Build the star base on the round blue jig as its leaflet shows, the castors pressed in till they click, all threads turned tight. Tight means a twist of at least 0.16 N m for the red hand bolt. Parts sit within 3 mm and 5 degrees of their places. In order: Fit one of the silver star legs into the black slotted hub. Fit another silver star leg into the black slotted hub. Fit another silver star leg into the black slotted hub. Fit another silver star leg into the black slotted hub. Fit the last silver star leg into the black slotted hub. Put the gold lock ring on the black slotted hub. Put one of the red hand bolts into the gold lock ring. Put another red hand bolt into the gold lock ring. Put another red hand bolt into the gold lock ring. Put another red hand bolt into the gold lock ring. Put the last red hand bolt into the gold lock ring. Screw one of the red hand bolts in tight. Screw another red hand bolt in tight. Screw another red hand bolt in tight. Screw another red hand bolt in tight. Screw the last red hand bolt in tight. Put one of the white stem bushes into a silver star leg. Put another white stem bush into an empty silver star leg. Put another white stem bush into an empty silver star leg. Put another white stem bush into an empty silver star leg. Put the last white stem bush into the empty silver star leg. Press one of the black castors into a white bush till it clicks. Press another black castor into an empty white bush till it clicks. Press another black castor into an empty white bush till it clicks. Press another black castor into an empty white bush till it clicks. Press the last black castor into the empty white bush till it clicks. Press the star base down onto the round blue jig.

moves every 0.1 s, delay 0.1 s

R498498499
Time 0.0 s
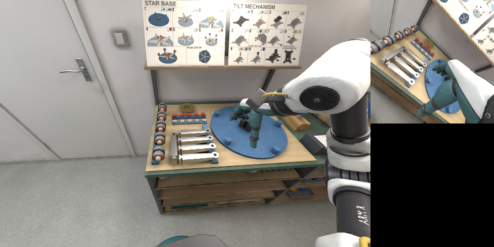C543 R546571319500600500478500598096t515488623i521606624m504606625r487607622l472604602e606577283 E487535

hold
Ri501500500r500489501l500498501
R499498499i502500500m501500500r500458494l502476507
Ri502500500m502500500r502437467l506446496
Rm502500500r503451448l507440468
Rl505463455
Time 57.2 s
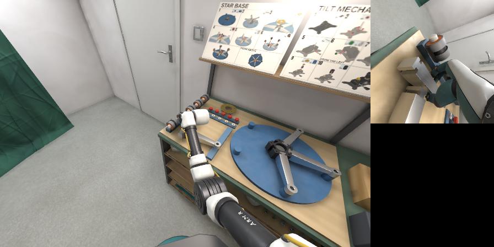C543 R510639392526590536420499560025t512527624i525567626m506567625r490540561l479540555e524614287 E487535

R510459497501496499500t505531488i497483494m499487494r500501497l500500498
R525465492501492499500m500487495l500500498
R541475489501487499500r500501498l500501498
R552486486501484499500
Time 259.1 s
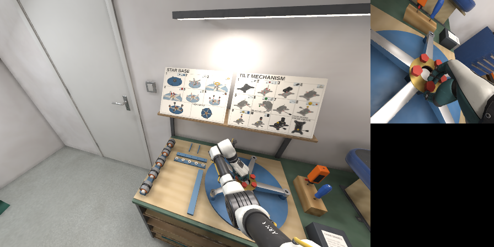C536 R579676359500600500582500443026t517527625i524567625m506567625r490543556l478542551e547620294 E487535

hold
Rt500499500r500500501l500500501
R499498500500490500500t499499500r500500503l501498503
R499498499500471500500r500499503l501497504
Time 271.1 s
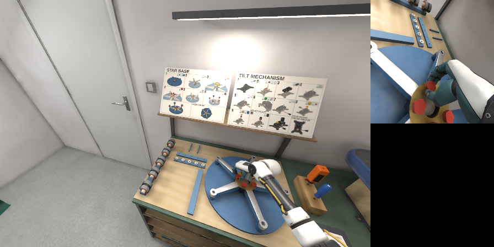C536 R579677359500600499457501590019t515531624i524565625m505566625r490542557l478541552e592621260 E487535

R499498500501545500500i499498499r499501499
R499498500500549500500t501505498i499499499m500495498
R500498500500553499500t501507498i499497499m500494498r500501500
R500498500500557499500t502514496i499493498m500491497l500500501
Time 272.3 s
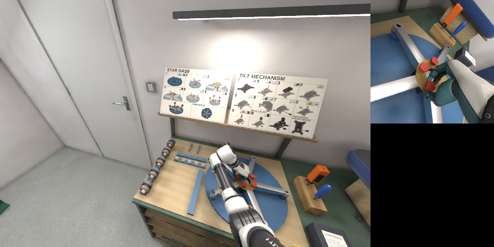C536 R579677360500600500596500472019t515530624i524564625m506565625r490543556l478542551e549628283 E487535

R500497498500526500500t500501500i500499500m500499500
R500498498500497500500t500499500i500502500m500502500
R499498498500468500500t501498500i500503500m500503500
R499498497500450500500
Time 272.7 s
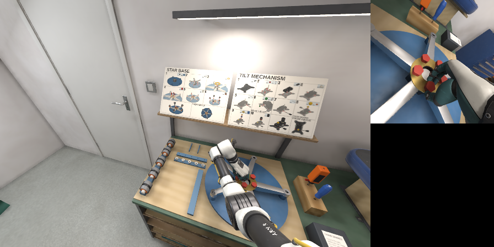C536 R579676359500600500587500451023t516528625i525566625m506566625r490543556l478542551e547621293 E487535

R499499497500443500500i500501500
R500499499500441500500t500500499
R500498500500441500500
R500498500501441500500
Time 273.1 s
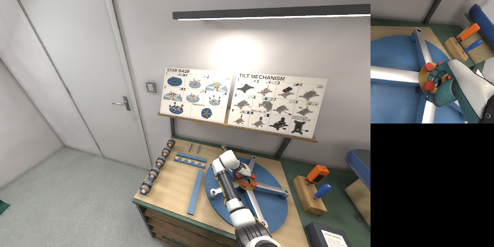C536 R579677359500600499596500528026t516527624i524567625m506568625r490543556l478542551e552633274 E487535

R499498499501441500500
R499498499501442500500
R499498500501442501500t499499500r500500501l500500501
R499499500501444501500m500502500
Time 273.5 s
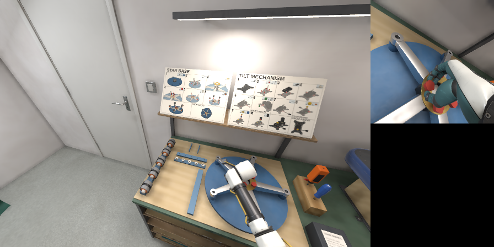C536 R579676359501600499545500589026t516527624i525568625m506567625r490543556l478542551e568634258 E487535

R499498500500448501500
R499498500500452501500
R499498500500455501500
R500498500500457501500
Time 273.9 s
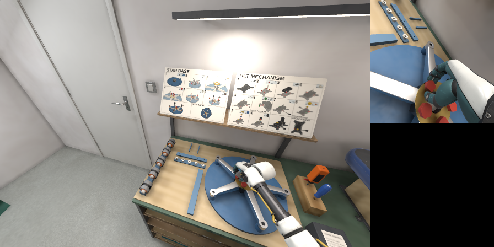C536 R579677359501600500475501597027t515526624i525568625m505568625r490543557l477542552e587626256 E487535

R500498500500457501500t500503501i499496500m501496500r500498509l502497507
R500498501500457501500m501500500
R500498501500456501500t500501500i499499500m501500500l501498506
R499497500500466501500t501515495i499492497m500493497r500500501l500500501
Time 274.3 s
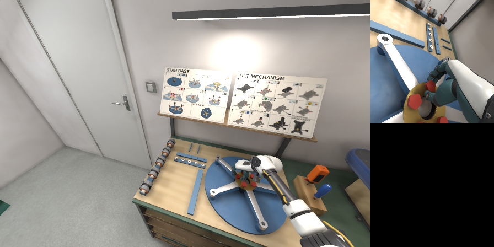C536 R579677359501600500424501565024t516528624i524566626m506568625r490540565l479539559e592619265 E487535

R498497499500483501500t502525490i498486495m499487495r500500497l500500497
R498498499500507500500t503531487i498484495m499485494l501500497
R498497499500528500500t502523491i498488496m500490496r500500497l501501497
R499497499500541500500t502526490i498487496m500489496r500500497l501501498
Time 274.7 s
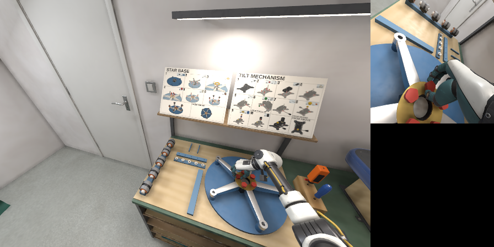C536 R579677359500600500416500555019t516531623i524564625m506565624r490540563l479539557e590617271 E487535

R498497499500544500500t502524491i498488496m500490496l500500498
R498497500500544500500t502520493i498490497m500491497r500500497l500500498
R498498500501543500500t503516494i498492497m500493497l500500498
R499498500501545500500m500492497r500501497l500501498
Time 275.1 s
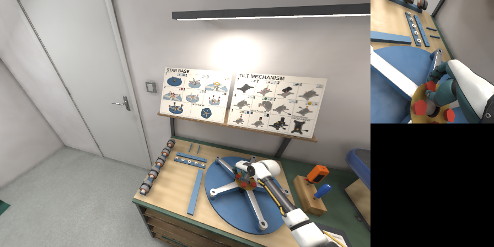C536 R579677359500600499462501593019t514531623i524564625m506566625r490540559l479540554e591621259 E487535

R499498500500547499500t503517494l500501498
R499498500500550499500t503518494i498491498r500501498
R499498500500555499500t503521493i498489497m499490496r500501499l500501499
R500498500500558499500l500501499
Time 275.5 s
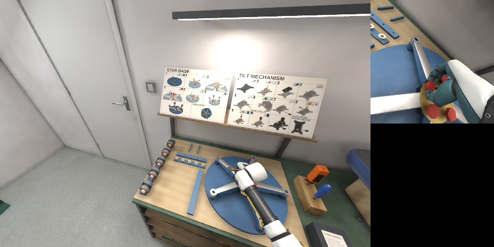C536 R579677359499600500529500596019t515531623i524565625m506566624r490541557l478541552e578631255 E487535

R500498500499558499500t503520493r500501499
R500498500499558499500t502514496i499492498m500494498
R500498500500559500500t501511496i499494498m501496498r499501499
R500498499500559500500t501511497m501496499
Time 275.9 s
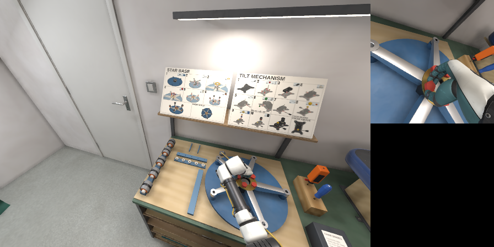C536 R579677359500600500589500545019t516530624i524565625m506565624r490542556l478542551e559635265 E487535

R500498499500558499500t501513496
R500498499499557499500t501516495i499493498m500495498
R500498498500556500500t501515496
R500497498500540500500t501506498i499497499m500498499
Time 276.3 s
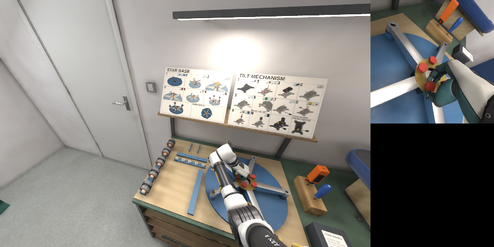C536 R579677360500600500594500465020t515530623i524564625m506565624r489543556l478542551e548627285 E487535

Rt501499500i500501500m500501500
Rt501497500i500503500m500502500
R499498498m500502500
Rm500501500
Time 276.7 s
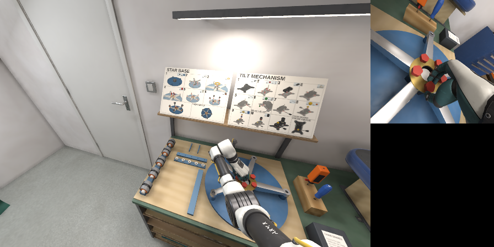C536 R579677359500600500582500443025t516527624i524566625m506567624r489543556l478542551e547620294 E487535

Rt500501500
hold
R499498499500493500500
R499498499500475500500
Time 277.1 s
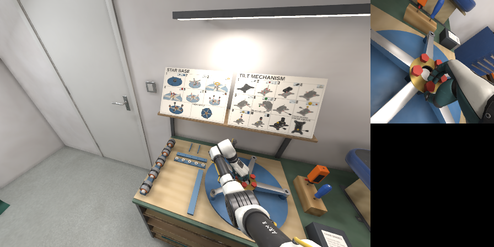C536 R579677359500600500583500444025t516527624i524567625m506567624r489543556l478542551e547620294 E487535

R499498498500460500500t500499500r500499502l500499501
R499498497500453500500r500499504l500499503
R499498498500451500500r500498502l501499502
R500499499500451500500r500500502
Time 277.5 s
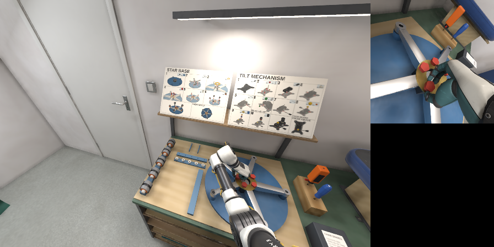C536 R579677359500600500600500495026t516526624i524567625m506567624r490542558l478541553e549629282 E487535

R500498499501451500500r500500501l501500501
R500498499501452500500
R499498499500451500500i500501501m500501501r500500502l501498502
R499499499500451500500l500498503
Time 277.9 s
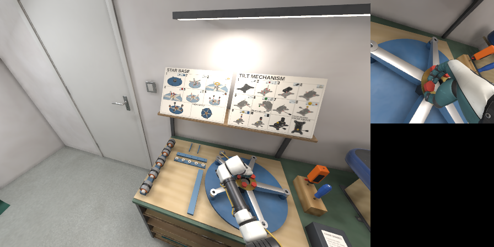C536 R579677359500600500580500560026t516526624i524567625m506567624r490541560l478541554e558635266 E487535

R499499499501452500500t499503501i500496501m500497501r500499506l500499505
R499499500501452500500m500502501
R499499500500459501500t500501500i499497499m500499500
R499498500500477501500t500502500i499498499m500497500
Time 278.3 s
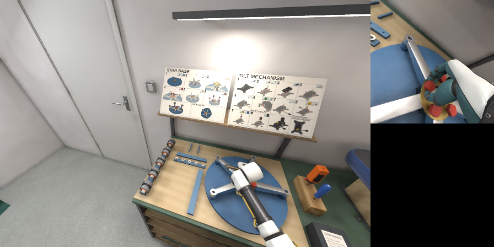C536 R579677360501600500525499597023t515528625i524566626m506567626r490540566l478539559e574632256 E487535

R500499500500500501500i499498499
R499499500500524500500t500505499i500496499m500497499
R499499499499541500500t501514496i499492498m500494497r500500497l501500498
R499499499500548500500t502518494i499491497m500493496
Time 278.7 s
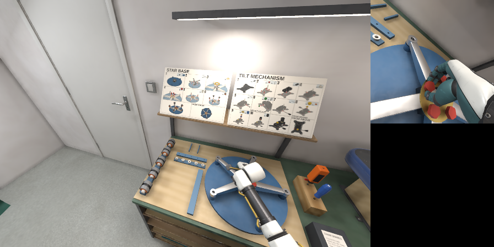C536 R579677360500600500533500594022t515529624i524565625m506566626r490540566l478539559e576631255 E487535

R499499500500549500500t502514496i498492498m500493497r500500497l501501497
R500498500500549500500t502512497m500494498r500500497
R500498500499549500500t502513496l501501498
R500499499499550499500t502512496r500500497l500500498
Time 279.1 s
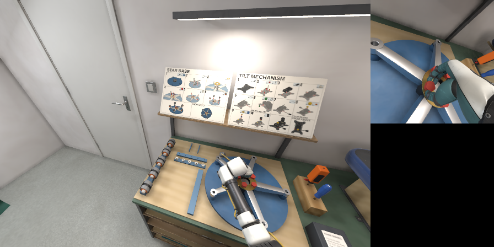C536 R579677360499600501585500552020t515530624i524564625m507565625r490540562l479540556e560635264 E487535

R500499499499549499500t502511497i499494498m499496498l500500498
R500498499500549499500t502510497r500501497l500500498
R500498499500548500500t502511497r500501497l500501498
R499498498500549500500t502514496i499493498m500496498l500501498
